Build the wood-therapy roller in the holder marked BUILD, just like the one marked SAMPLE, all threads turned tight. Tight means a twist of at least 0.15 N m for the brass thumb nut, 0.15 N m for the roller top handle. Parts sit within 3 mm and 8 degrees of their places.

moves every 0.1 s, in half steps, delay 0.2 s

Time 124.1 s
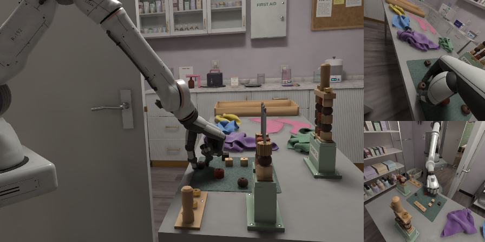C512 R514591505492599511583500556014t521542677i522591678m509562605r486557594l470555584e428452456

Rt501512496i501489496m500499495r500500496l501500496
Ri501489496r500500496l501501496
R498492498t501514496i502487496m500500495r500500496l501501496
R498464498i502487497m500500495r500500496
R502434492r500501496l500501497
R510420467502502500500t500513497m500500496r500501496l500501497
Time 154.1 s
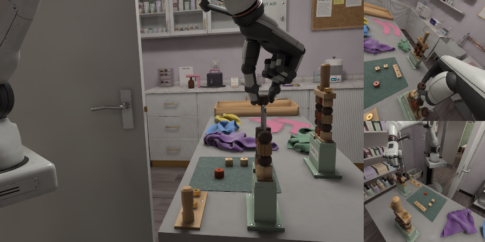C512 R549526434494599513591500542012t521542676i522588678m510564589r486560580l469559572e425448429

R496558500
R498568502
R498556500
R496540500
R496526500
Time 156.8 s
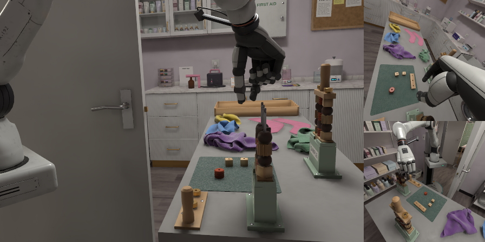C512 R544535469490599508564501577020t521537676i522596678m509561602r486557593l470556584e432453438

R486580573502468500500m500501502
R486578573502468500500
R486576575502468500500
R486576573502468500500
R486576573502468500500
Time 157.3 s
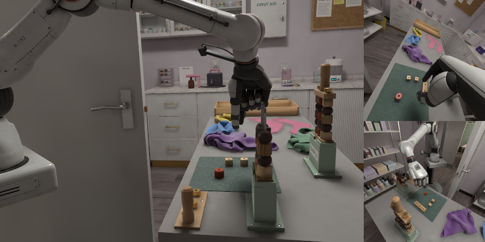C512 R542555487487599505539501592020t521537676i522596678m509562605r486557594l469555584e444466446

R488576571502470500500
R488572565502472500500
R489562549502476500500
R492552533502482500500
R497534512502490498500
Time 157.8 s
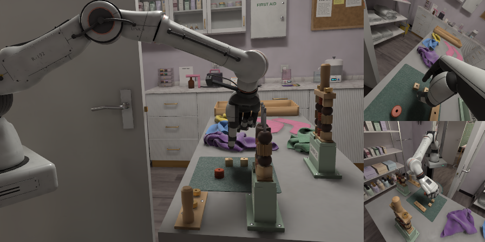C512 R539576506486599501510500599020t521537676i522596678m509562605r486557594l469555584e454484455

R498520504
R498508500500500500500
R498506498500500500500
hold
hold
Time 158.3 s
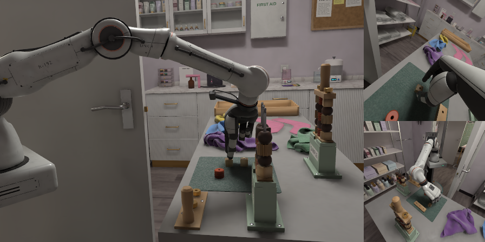C512 R539584509486599500503500600020t521537676i522596678m509562605r486557594l469555584e456489456

R498498500
hold
hold
hold
hold
hold
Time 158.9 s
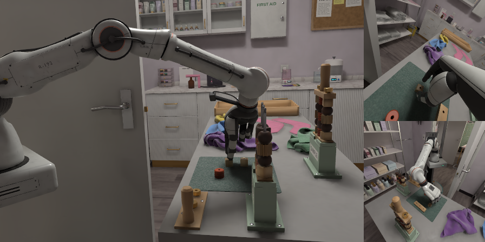C512 R539584509486599501504500600020t521537676i522596678m509562605r486557594l469555584e456489456

R498498498
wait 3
R498512500
R498526500
R498530498
R498524498
R498514500
hold
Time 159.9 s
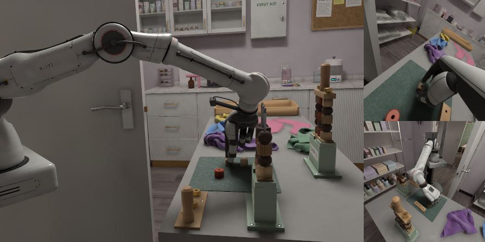C512 R539589509486599501504500600020t521537676i522596678m509562605r486557594l469555584e457492456

R498496500
hold
Rt500502500i499497500
Rt500508500i500492500
Rt500504500i500494500
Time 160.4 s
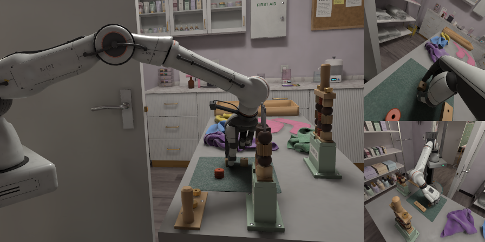C512 R539591509486599501504500600020t521538676i522596678m509562605r486557594l469555584e457492456

Rt501505499i501495499m500500499r500500499l501500499
Rt500501500i500498500m499500500r500501500l501500500
Rt500503500i500495500
Rt500501500i500497500
Rt501507498i501492497m500500496r500500497l500500497
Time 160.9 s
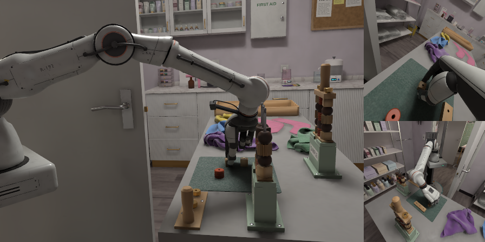C512 R539591509486599501504500600011t521543676i522589678m508562605r486557593l470556584e457492456

Rt502513496i502488495r500500496
Rm501500495r500500496l501501496
R498492500t501514496i501488496m500500495r500500496l501501496
R498466498500502500500r500500496
R500434492500508500500m500500496r499500496l500501497
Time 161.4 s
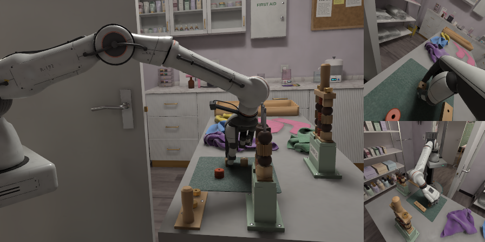C512 R539590509486599501504500600009t522545676i522587677m509562600r486557589l470556580e457492456

R500418466500516500500m500500496r499501496l500501497
R501420440500522500500
R504420424500526500500i502487497m500500496r500501496l500501497
R504420424500528500500m500500496r500501496l500501497
R504422424498526500500
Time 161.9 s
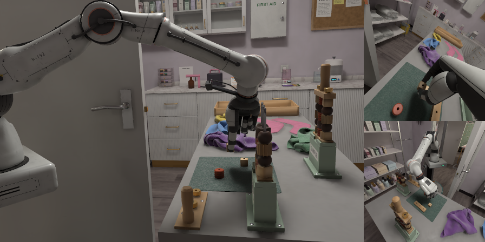C512 R540571498487599503520499598009t521545676i522587677m509563594r486558583l469558575e450475450

R504424424498526502500m500501497r500502498l500501498
R504422424498526502500
R504420424498526500500
R504422426498526500500r499502499
R504422424500526500500
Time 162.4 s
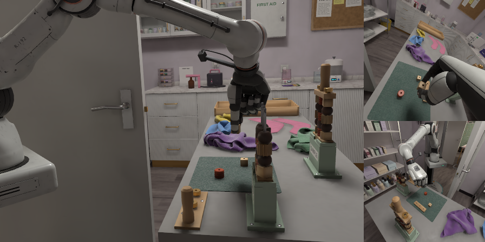C512 R541550477488599506544500590009t521545676i522587678m509564590r486560580l469559572e439460440

R504424426500526500500
R502422426498526502500
R502422424498524502500
R504424422498524500500
R503432416498526500500
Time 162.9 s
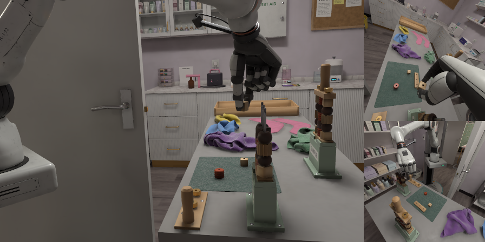C512 R542529456489599510565500576009t521545676i522587678m509564590r485561579l469559572e430452433

R503440412500526500500
R505458404500526500500
R506474399498526500500
R504488400498526500500
R503500406498524500500
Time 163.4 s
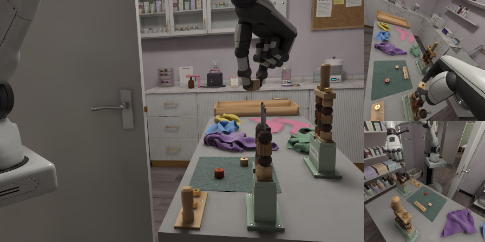C512 R544515431492599512582499557009t521545676i522587678m509564590r485561579l469559572e425449426

R502514430498520500500
R502526458498514500500
R499524484498508500500
R498518498
R496510502
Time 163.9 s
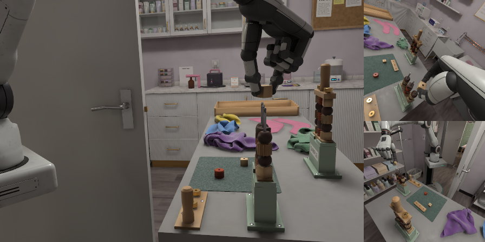C512 R545519414494599513591500542009t521545676i522587678m509564590r485561579l469559572e424449422

R496506502
R498502500
R498500500
hold
hold
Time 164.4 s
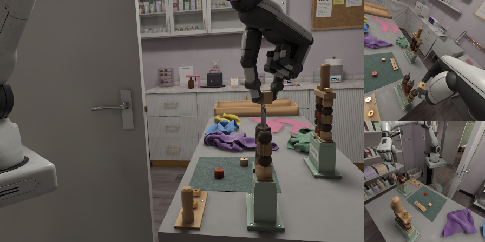C512 R544521414494599513591500542009t521545676i522587678m509564589r485561579l469559572e424449422

hold
hold
R498498502
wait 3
R498500502
R500504500
R500506500
R500506500
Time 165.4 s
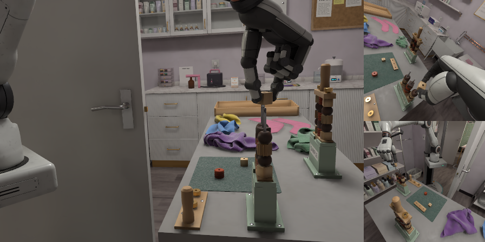C512 R545522414494599513591500542009t521545676i522587678m509564589r485561579l469559572e424449422

R498506500
R498508500
R498508500
R498506502
R496504502
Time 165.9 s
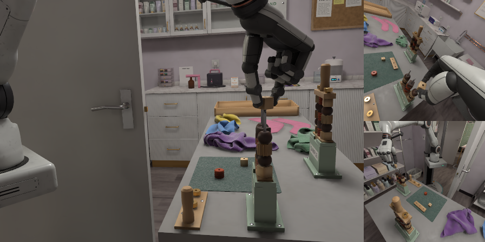C512 R545525414494599513591500542009t521545676i522587678m509564589r485561579l469559572e425450422

hold
R498498500
hold
hold
R496518500
R496536500
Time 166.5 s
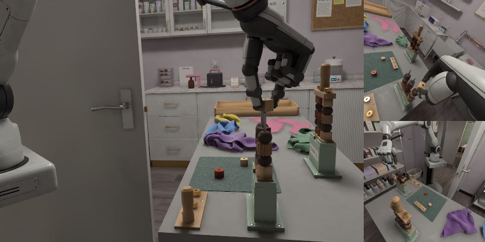C512 R545525414494599513591500542009t521545676i522587678m509564589r485561579l469559572e425450422

R498540500
R498532502
R496524502
R496514500
R498504500
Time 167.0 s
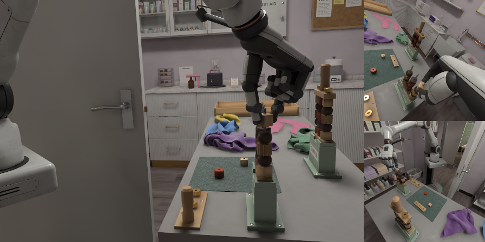C512 R545535414494599513591500542009t521545676i522587678m509564589r485561579l469559572e426451421

hold
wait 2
R498500500t500506499i501493498
R498504500t500501500i500499500
Rt500499500i500501500
R496494500t500499500i500502500
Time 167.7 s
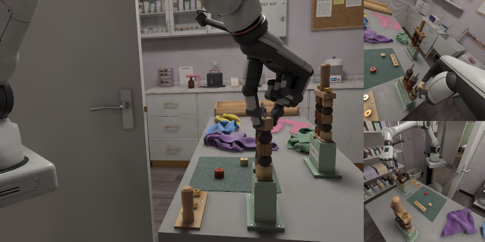C512 R545536414494599513591500542010t521544676i522587678m509564589r485561579l469559572e426451421

R496464500t500498500i500502500
R498432502t500498500i499503500
R495412514t500492500i499509500m500498504r500498505l501498505
R490416533m500496506l500498504
R482446565m500499510r500497510l501497508
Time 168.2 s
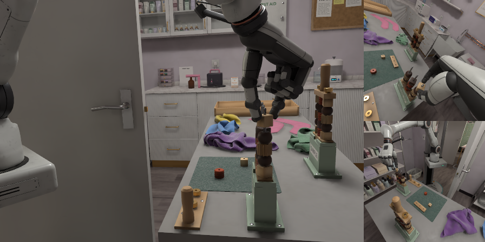C512 R545527414494599513591500542015t521541676i522591678m509564590r485561579l469559572e424449422

R473482594m500500506r500499506l501499505
R468502606m500500504r500500505l501500504
R468508608m500500503r500500503l501500502
R470522602m500500503r500500503l500500502
R469538596m500500503l500500502
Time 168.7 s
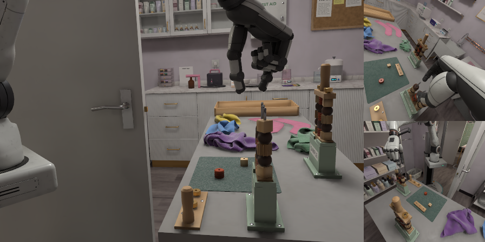C512 R539518436494599512591500542024t521535676i521599678m509561599r486559590l469557581e414442432

R473558586m499500503r500499502l501500502
R476572573m499500503
R479586563m500501503r500499501l501499501
R483592553500498498500l500499501
R483596549
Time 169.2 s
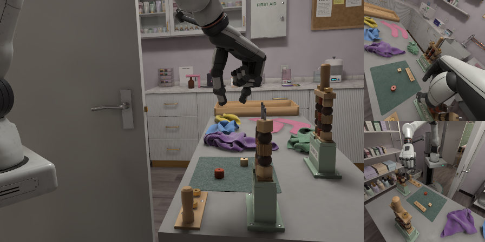C512 R533533460493599512591501542024t521535676i521599678m509560604r486557593l470556584e411440439

R483596549
R485596549
R485598549
R485594547
R484586541
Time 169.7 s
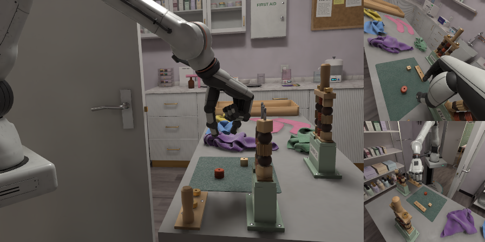C512 R530560474493599512590501543024t521535676i521599678m509561605r486557593l469555584e419444443

R488576531
R493560520
R496540508
R498522502
R500508500
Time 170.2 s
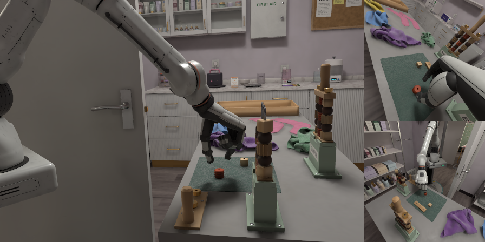C512 R527581483493599512590501543024t521535676i521599678m509561605r486557593l469555584e427450447

R498504500
R498502500
hold
R498498498500498500500
R498498498
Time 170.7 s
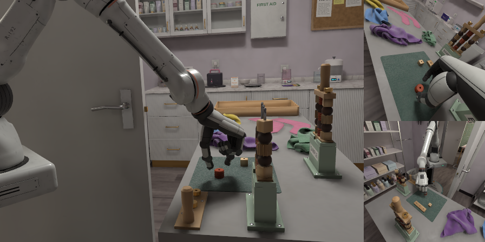C512 R527584484494599512590500543024t521535676i521599678m509561605r486557593l469555584e428451447

hold
hold
R498512500
R498528500
R498532500
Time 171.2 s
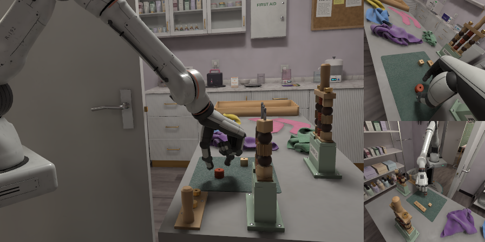C512 R527585483494599512590500544024t521535676i521599678m509561605r486557593l469555584e429451447

R500524498
R498512498
R498502498
R498498500
hold
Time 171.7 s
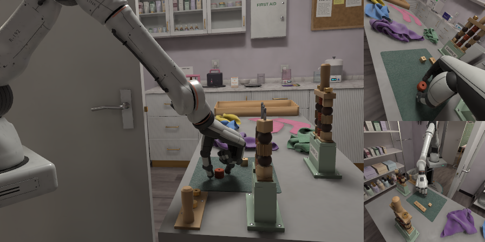C512 R527591483494599512590500544024t521535676i521599678m509561605r486557593l469555584e432454447

Rt500502501i500496500
Rt500507501i500491500
Rt500504500i500495500l501500500
Rt501506499i501494499m499501499r500500499l501500499
Rt500503500i500497500m499501500r500500501l501500500
Rt500504500i500495500
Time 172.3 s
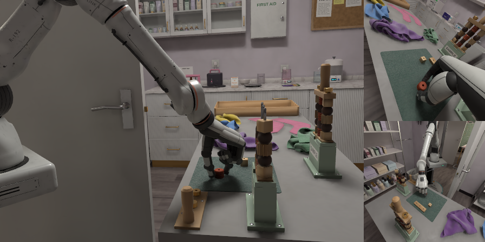C512 R527591483494599512590500544016t521540677i522592678m509562605r486557593l470555584e432454447

Rt500502499i500498499r500500501
Rt501507498i501492498m500500497r500501497l500501498
Rt502513496i502488496m500500495r500500496l501500496
Rt501514496i501487496r500500496l501501496
R498492498t501515496i501486496m500500496r500500496l501501496
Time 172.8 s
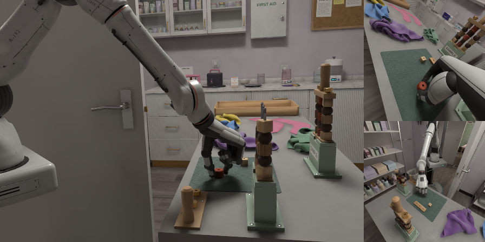C512 R527591483494599512590500544013t521542676i522589678m509562601r486557591l470556582e432454447

R498466498m500500496r500500496l501501496
R500434494m500500496r500501496
R507414478m500500496r500501496l500501497
R514408457500502500500m500500496r500501496l500501497
R519408445m500500496r500501496l500501497
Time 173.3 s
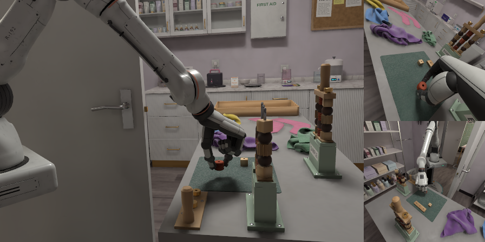C512 R528579481494599512590500544012t521542676i522589678m509563596r486558585l470557577e426449446

R519406443m500500496r499501496l500501497
R519408443m500501496r499501497
R519406443
R517408443500500502500m500501498r500502499l500501499
R517408443
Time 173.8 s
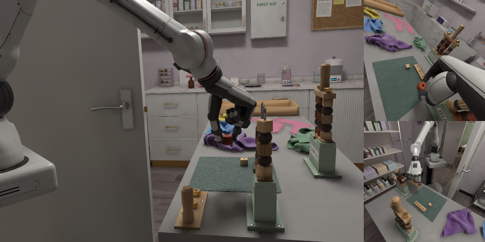C512 R533554466495599512590499543013t521542676i522589678m509564590r486559580l469559573e417443440

R519408443
R519406443
R519408443
R519410443500502500500
R520420435
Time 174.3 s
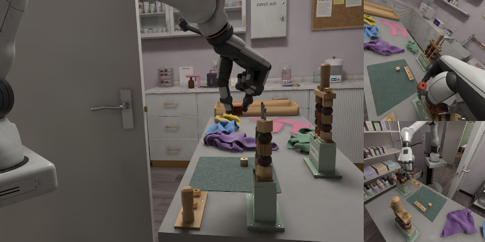C512 R538529451494599513590500543013t521542676i522589678m509564589r486560580l469560572e414441435

R524434425
R527460416
R529486416
R522512433
R512526457
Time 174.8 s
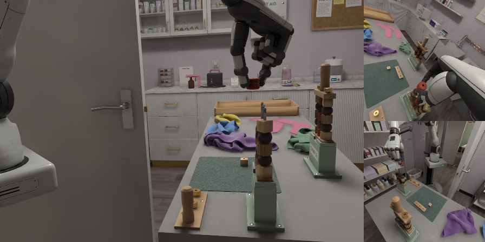C512 R545515430495599513591500542013t521542676i522589678m509564589r486560580l469560572e420446428

R503524484
R500516498
R498510502
R496506500
R496502500
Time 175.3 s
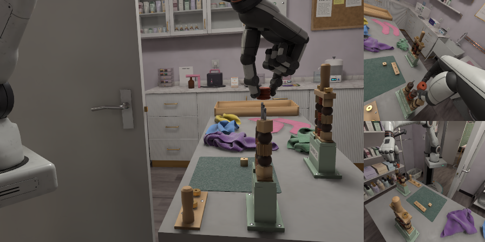C512 R547521424494599513591500542013t521542676i522589678m509564589r486560580l469560572e423448426

hold
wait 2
R498500500
R502502500
R502506500
R500506500
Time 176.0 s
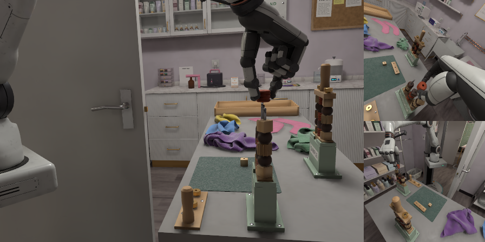C512 R547522424494599513591500542013t521542676i522589678m509564589r486560580l469560572e424448426

R498508500
R498508500
R498508500
R496508500
hold
